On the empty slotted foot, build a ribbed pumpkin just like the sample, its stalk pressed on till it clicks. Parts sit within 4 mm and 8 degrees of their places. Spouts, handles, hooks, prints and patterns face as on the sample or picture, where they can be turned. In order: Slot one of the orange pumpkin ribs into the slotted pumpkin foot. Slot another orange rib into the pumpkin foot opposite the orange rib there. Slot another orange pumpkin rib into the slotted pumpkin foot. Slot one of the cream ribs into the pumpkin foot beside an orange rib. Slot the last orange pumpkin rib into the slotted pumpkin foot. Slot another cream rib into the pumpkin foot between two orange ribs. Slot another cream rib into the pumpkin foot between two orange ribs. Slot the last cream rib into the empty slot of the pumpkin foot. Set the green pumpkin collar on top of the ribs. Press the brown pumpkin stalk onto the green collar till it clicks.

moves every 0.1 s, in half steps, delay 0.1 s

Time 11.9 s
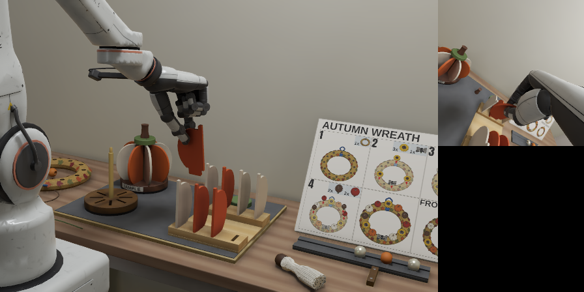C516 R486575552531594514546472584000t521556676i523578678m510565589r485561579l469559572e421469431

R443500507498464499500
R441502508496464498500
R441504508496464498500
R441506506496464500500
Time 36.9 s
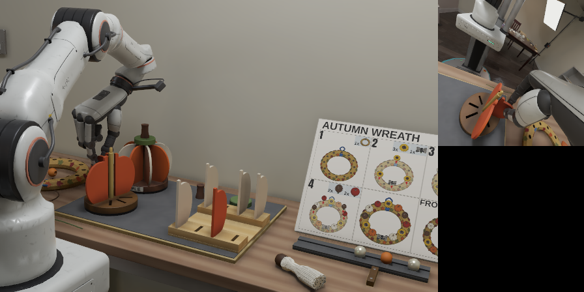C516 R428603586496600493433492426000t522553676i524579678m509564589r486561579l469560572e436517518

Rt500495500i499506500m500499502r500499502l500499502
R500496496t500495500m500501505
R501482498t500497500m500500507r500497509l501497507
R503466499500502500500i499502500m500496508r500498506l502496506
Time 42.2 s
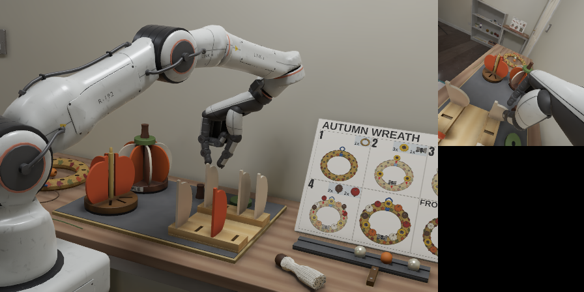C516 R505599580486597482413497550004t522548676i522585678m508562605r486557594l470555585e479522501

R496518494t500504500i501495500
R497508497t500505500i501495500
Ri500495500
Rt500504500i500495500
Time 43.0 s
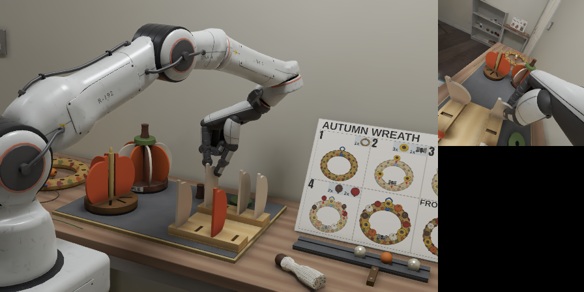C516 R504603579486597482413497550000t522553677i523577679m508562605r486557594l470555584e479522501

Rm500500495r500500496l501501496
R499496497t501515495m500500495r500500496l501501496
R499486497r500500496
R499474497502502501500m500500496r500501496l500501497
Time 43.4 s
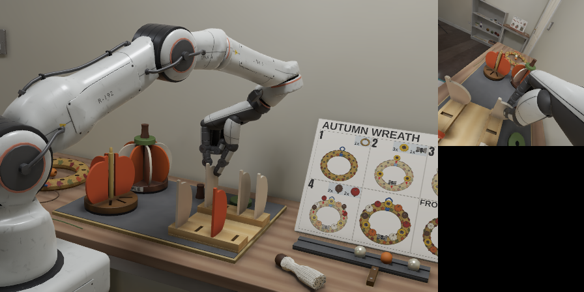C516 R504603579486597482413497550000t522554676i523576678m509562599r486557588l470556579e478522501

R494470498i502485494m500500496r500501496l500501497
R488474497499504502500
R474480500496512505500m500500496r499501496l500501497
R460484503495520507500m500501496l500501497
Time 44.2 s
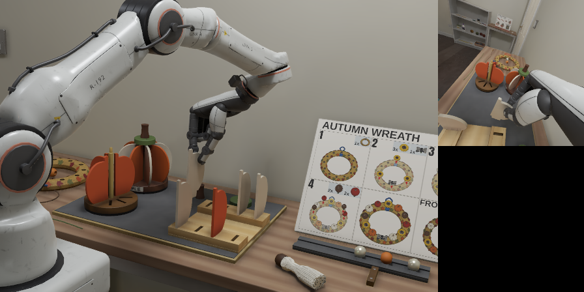C516 R492596580478596481425496566000t521555676i523576678m509563590r486558581l469559573e472508496

R445490503496532498500r499502499
R447490502497532497500
R452492500500532494500
R455494499501532492500
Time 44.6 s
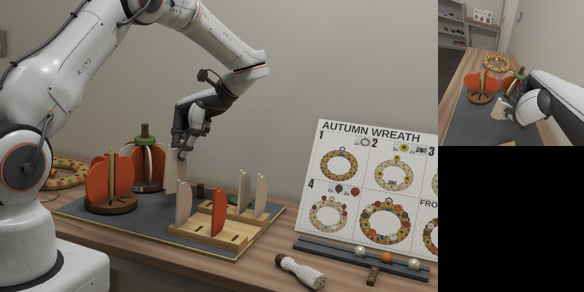C516 R480594580474595484443498582000t521555676i523576678m509564589r485561580l469559572e463495490

R456496497504534491500
R457500495504536491500
R453500494505536493500
R446500495506534496500
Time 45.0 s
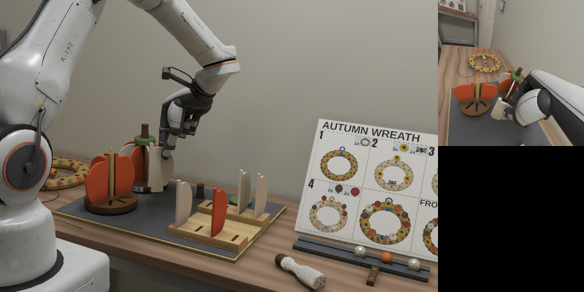C516 R471594580476597491467500594000t521555676i523576678m509564589r485561580l469559572e452483481

R439502495506532496500
R439502495505528498500
R450502495503520499500
R463504496503512499500
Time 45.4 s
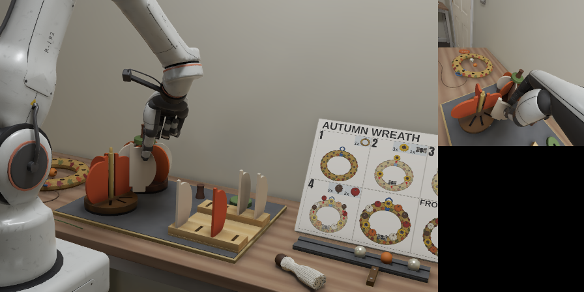C516 R458595580477597500490497599000t521555676i523576678m509564589r485561580l469559572e442476472

R480502496502506501500
hold
R501498498
hold
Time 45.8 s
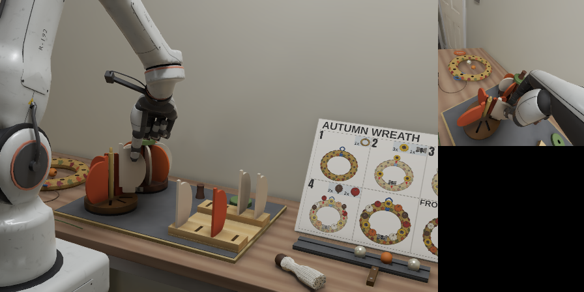C516 R453596579478597503497497600000t521555676i523576678m509564589r485561580l469559572e439475469

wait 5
R501498498
hold
hold
R494502498
R488508497
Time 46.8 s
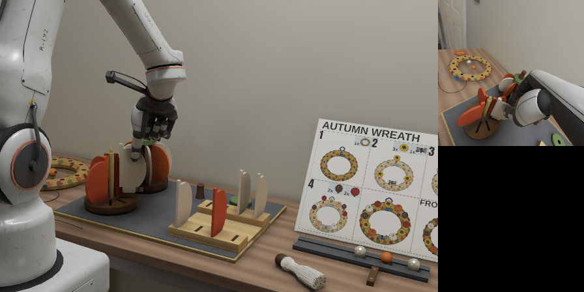C516 R453596579477597502496497600000t521555676i523576678m509564589r485561580l469559572e439475470

R489510495
R495510496
R499508497500500500500
R501510498
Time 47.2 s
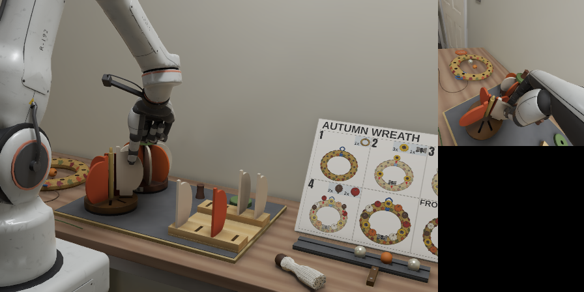C516 R452599579477597502496497600000t521555676i523576678m509564589r485561580l469559572e439475470

R501514498
R501520498
R501518498
R499510497
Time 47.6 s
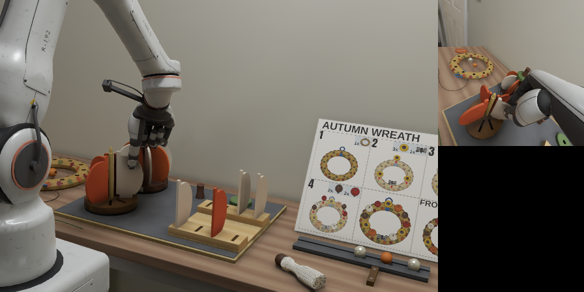C516 R452602579477597502496497600000t521555676i523576678m509564589r485561580l469559572e440476472

R499502497
hold
hold
Rt501507498i501493498
R501496498t500499500i500499500
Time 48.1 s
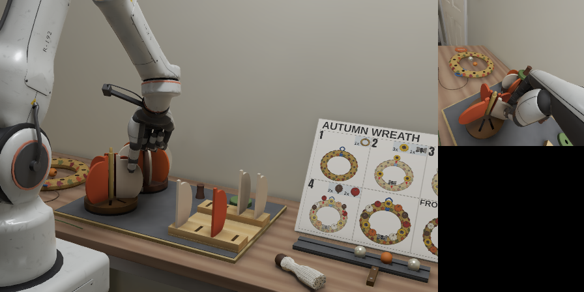C516 R451604579477597502496497600000t521555676i523576678m509564589r485561580l469559572e440476473

Ri500501500
Rt500498500i500501500
Rt500499500i500502500
Rt500498500i499503500
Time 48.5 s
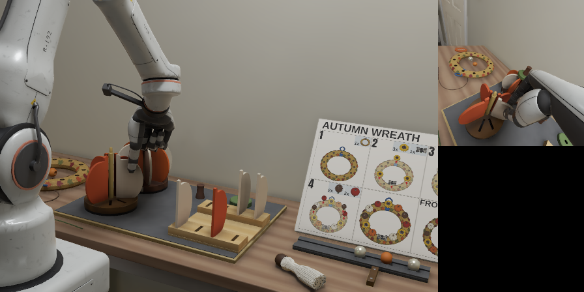C516 R452604579477597502496497600000t521552677i523578678m509564589r485561580l469559572e440476473

Rt500495500i499507500m500499506r500500504l501498505
R502496496t500496500i499506500r500499506l500498504
R503482497t500498500m499499511r501495507l501497508
R509466495r500498507l501499504
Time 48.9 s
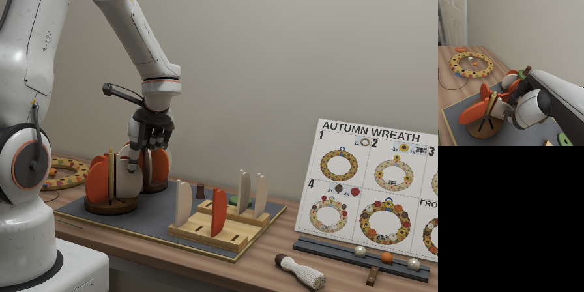C516 R452603579477597502496497600004t521548677i522584678m509563594r485560584l469557576e440476473

R518462488501494498500m500501506r500501505
R528468479499488497500m500500503r500501505l500500502
R535474473500484496500m500500503l500500502
R538478470500482496500m500500503r500498503l500500502
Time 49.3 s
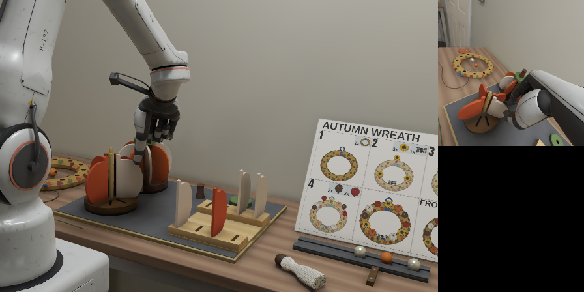C516 R456596577479598501490497599005t521548677i522585678m509562602r486558591l469556580e440475469

R539480468500482496500m500500503r500499502l501500502
R538480470500480496500l501500502
R540484471500478496500l501500502
R543490468498476495500l500499502
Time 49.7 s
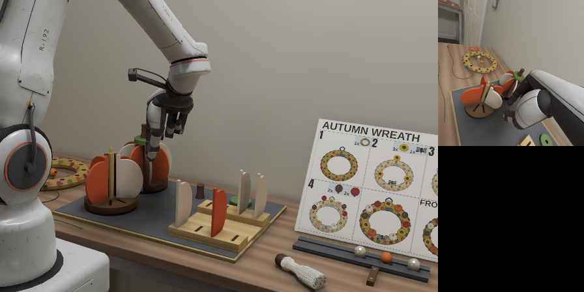C516 R465592570482598499476496597004t521548677i522585678m509562605r486557594l470556583e442474467

R543492468498476495500
R543492470498476495500
R541496467497476497500
R542500465499478497500l501500500
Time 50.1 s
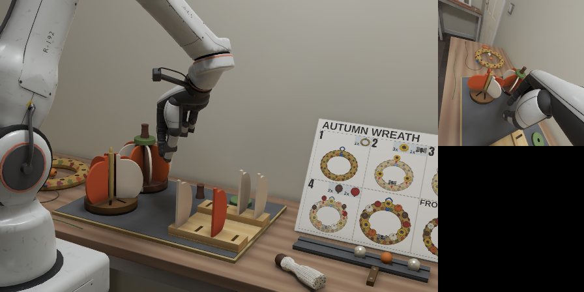C516 R475590564487599496459498591004t521548677i522585678m509562605r486557594l469555584e447476468

R542502465501478498500
R540502465501478498500
R540502465502478496500
R538500464502480496500
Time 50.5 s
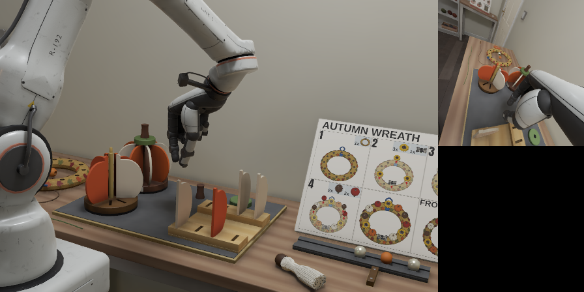C516 R484591557489599495444498583004t521548677i522585678m509562605r486557594l470555584e452478469

R538502464501480498500
R538502464501480498500
R538502464503480499500
R537500463503480497500
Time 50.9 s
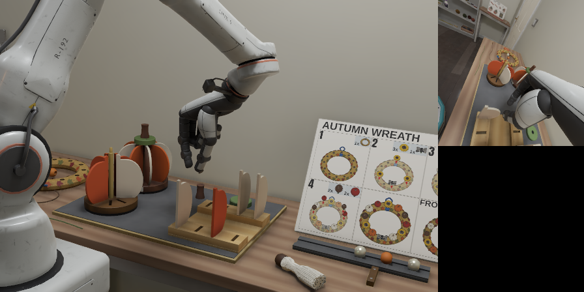C516 R493591549492600496432497573004t521548677i522585678m509562605r486557594l470555584e457480469

R537502463503480497500
R537502463503480497500
R543502457505476498500
R548502450505472498500
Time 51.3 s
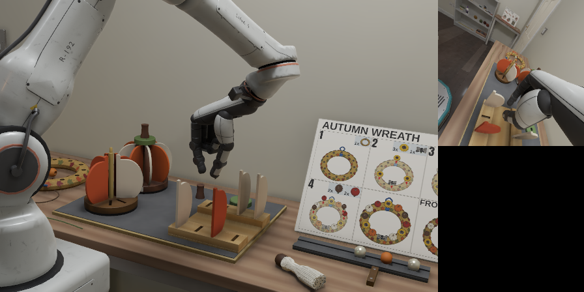C516 R502592542494600499421496561004t521548677i522585678m509562605r486557594l470555584e462482469

R540506460505478498500
R524510473503488499500
R510508487500494500500
R502502496498498499500
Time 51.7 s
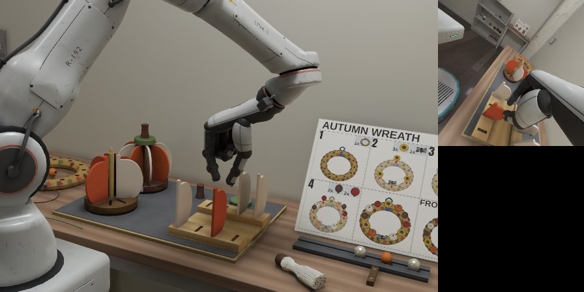C516 R510593535494600502413494549004t521548677i522585678m509562605r486557594l470555584e468485469

R498498499
hold
hold
hold
R496510498
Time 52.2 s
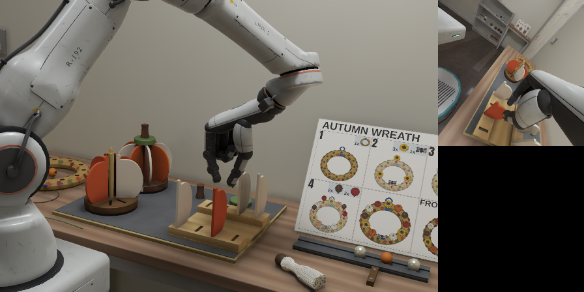C516 R510594535495600502413495549004t521548677i522585678m509562605r486557594l470555584e469486469

R494524498
R494534500
R496536500t500503500i500496500
R496530498t500505500i501494500
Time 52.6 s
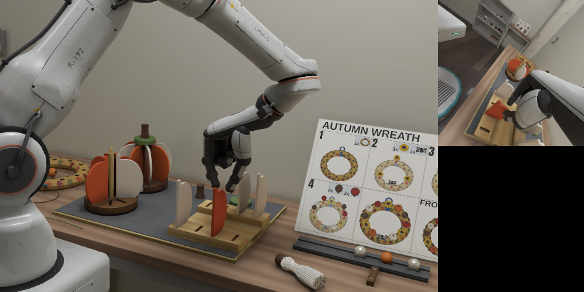C516 R509598535495600501413495549004t521548677i522585678m509562605r486557594l470555584e470487470

R499518497i501494500
R499506497t500505500i501494500
R499502497t500504500i500494500
Rt500500499i500497500
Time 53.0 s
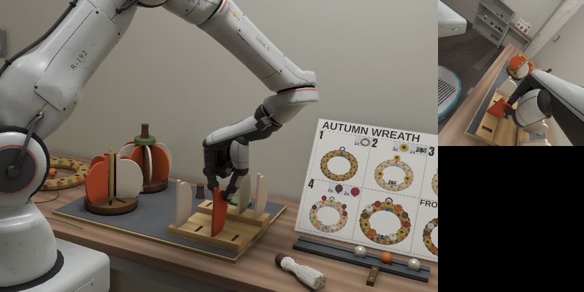C516 R509603535494600501413494549000t521553677i523579679m509562605r486557594l470555584e471488471

Rt501505498i501493497m500500499r500500499l500500499
Rt501511496i502488495m500499495r500500496l500500497
Rt502516495i503486494l501501496
Rm500500495r500500496l501501496
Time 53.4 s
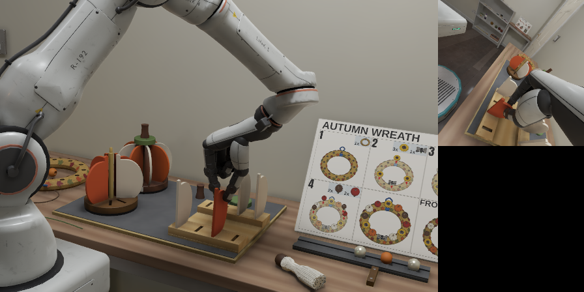C516 R509603535495600501413495549000t521553676i523576678m509562604r486557593l470555583e471488471

Rm500500495r500500496l501501496
R498496499r500500496
R498486499m500500496r500501496l500501497
R498474499m500500496r500501496l500501497
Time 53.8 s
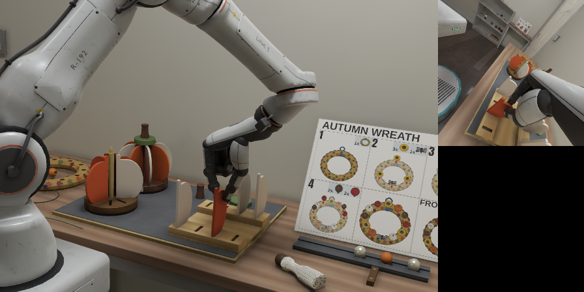C516 R509603535495600502413495549000t522555676i524577678m509562597r486557587l470556578e471488471

R497466501501504498500
R497464507502508496500m500500496r499501496l500501497
R494466521506518496500
R491464533511528494500m500501497r499501497l500501498
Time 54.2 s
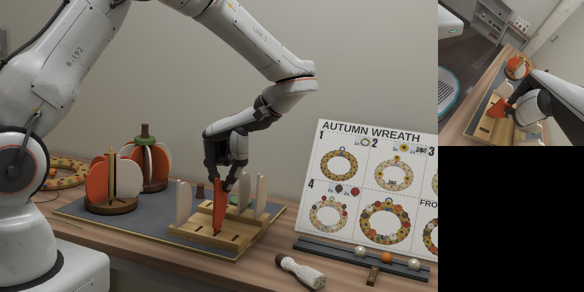C516 R509597536496600502415496552000t522555676i524577678m509562593r486558583l470558575e468486469

R488464536511534494500
R483466536511536494500m500502498r500502498l500501499
R479470537513536494500
R476472538513538494500
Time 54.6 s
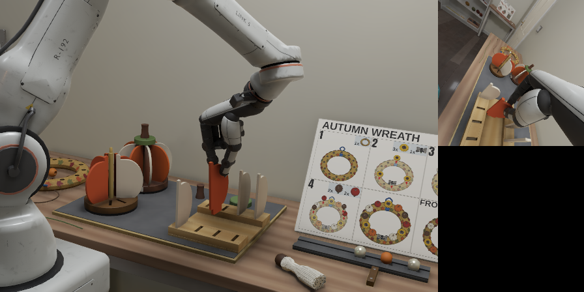C516 R507590544502600510429495570000t522555676i524577678m509563590r486559580l469559573e459479464

R473476534512538496500
R469478533512536498500
R466482531512536498500
R462484530512538498500
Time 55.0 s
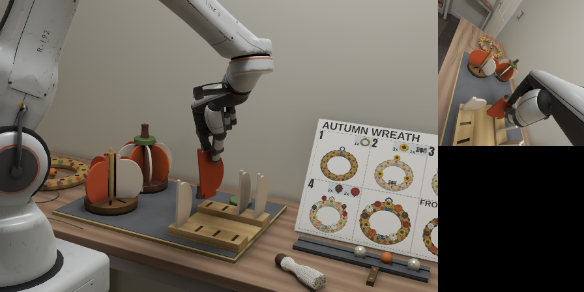C516 R502585552508598516451490587000t522555676i524577678m509564589r486560580l469559572e448474459

R457488526511538500500
R453492524508538501500
R450498523507538503500
R449500520507536505500
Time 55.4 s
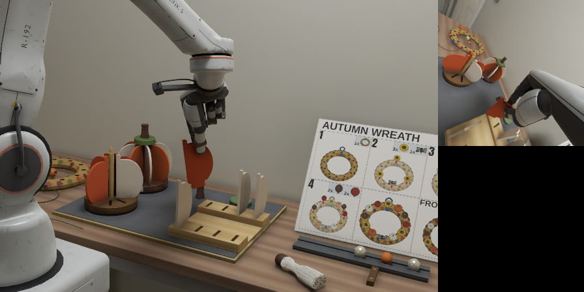C516 R493583559513597519478484596000t522555676i524577678m509564589r486560580l469559572e437470452

R454502513505530504500
R462504508503524503500
R469504507503520503500
R468504509502518505500
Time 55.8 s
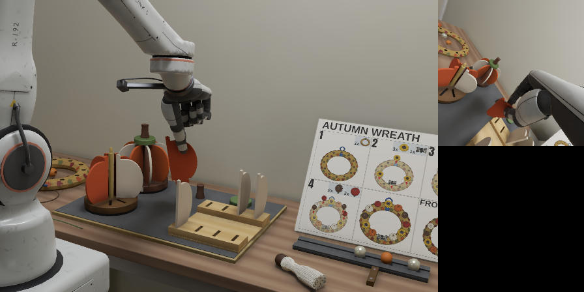C516 R483584562514597518502481598000t522555676i524577678m509564589r486560580l469559572e430469447

R467506508502518505500
R467506506500518504500
R466508504500518504500
R465506505500518504500
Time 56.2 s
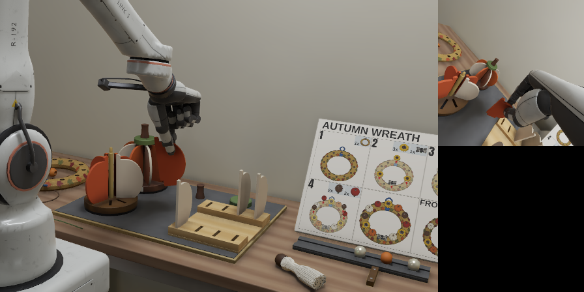C516 R477586563513598517517481597000t522555676i524577678m509564589r486560580l469559572e428469446

R465510505500518506500
R467510506500518506500
R467510506498518506500
R465510505498518506500
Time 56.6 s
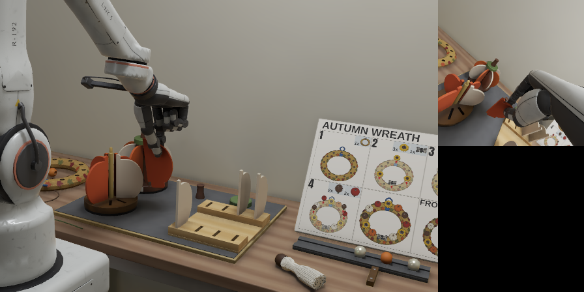C516 R469588565511598515531482593000t522555676i524577678m509564589r486560580l469559572e427469445

R468512504497518507500
R468512504497518507500
R468512504498518506500
R468512504496518505500
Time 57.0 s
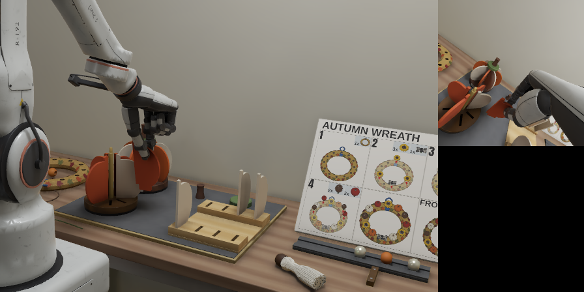C516 R462591566509599512545486588000t522555676i524577678m509564589r486560580l469559572e427469447

R463516506494524509500
R459518509494528510500
R463518511495524507500t503514496r500501499
R472514510496516505500
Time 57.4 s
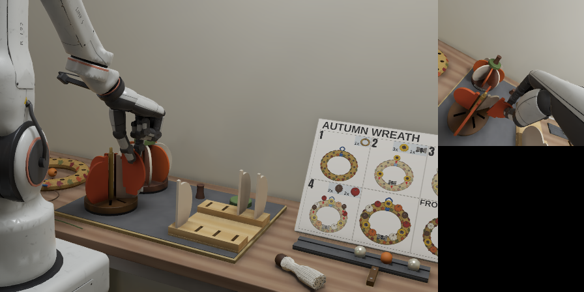C516 R454594567505600507561492579000t522555676i524577678m509564589r486560580l469559572e426469452

R485506505
hold
hold
hold
